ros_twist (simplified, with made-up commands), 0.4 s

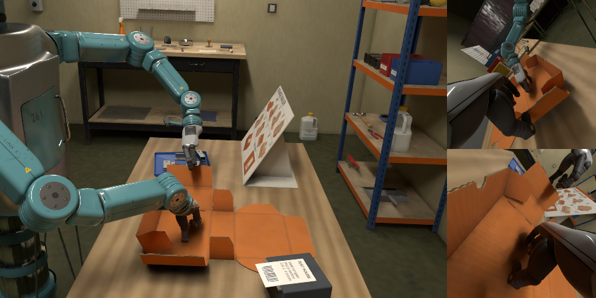R 512 -27 -1, 18 -1 -98, 25 97 4, 26, tips 16 18 106, 16 75 107, 6 43 74. L 493 157 113, 13 -20 -97, -7 97 -21, 25, tips 16 -19 106, 16 -76 108, 6 -43 74. Base. Camera 596 -995 657, 0 93 -38, 100 2 4

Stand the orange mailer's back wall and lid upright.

right_twist: {linear: {x: 0.000, y: 0.000, z: 0.000}, angular: {x: 0.00, y: 0.00, z: 0.00}}
right_gripper: {position: 0.027}
right_thumb: {thumb_x: 0.000, thumb_y: 0.000, thumb_z: 0.003}
right_index: {index_x: 0.000, index_y: 0.000, index_z: 0.000}
right_middle: {middle_x: 0.000, middle_y: 0.000, middle_z: 0.000}
left_twist: {linear: {x: 0.157, y: -0.074, z: 0.000}, angular: {x: 0.28, y: 0.03, z: 0.15}}
left_gripper: {position: 0.026}
left_thumb: {thumb_x: 0.000, thumb_y: 0.000, thumb_z: 0.000}
left_index: {index_x: 0.000, index_y: 0.000, index_z: 0.000}
left_middle: {middle_x: 0.000, middle_y: 0.000, middle_z: 0.000}
cmd_vel: {linear: {x: 0.000, y: 0.000}, angular: {z: 0.000}}
